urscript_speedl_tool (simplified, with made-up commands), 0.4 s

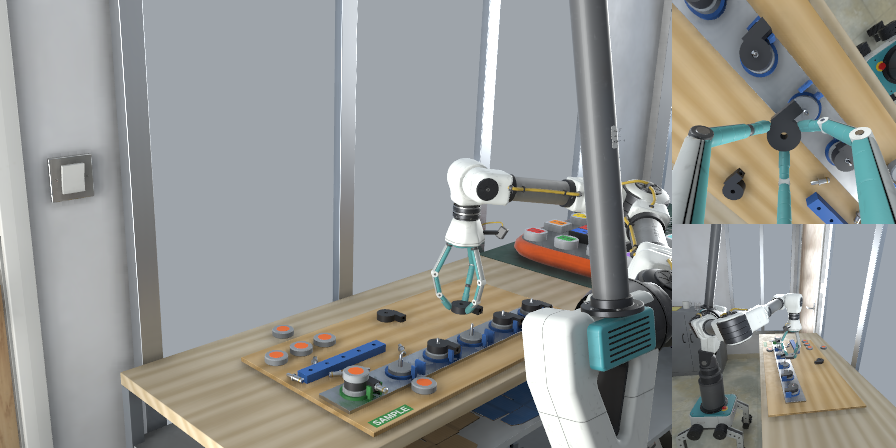R 285 648 1603, 0 100 1, -49 1 -87, 37, tips 0 -25 199, 22 13 199, -21 12 199. Base. Camera 742, 0 28 96, 100 -1 0

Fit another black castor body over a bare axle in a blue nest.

speedl(in_tool([0.053, 0.028, 0.017, 0.00, 0.00, 0.00]), a=5)
rq_move(223)
set_thumb([0.000, 0.000, 0.000])
set_index([0.000, 0.000, 0.000])
set_middle([0.000, 0.000, 0.000])
set_base([0.000, 0.000, 0.000])
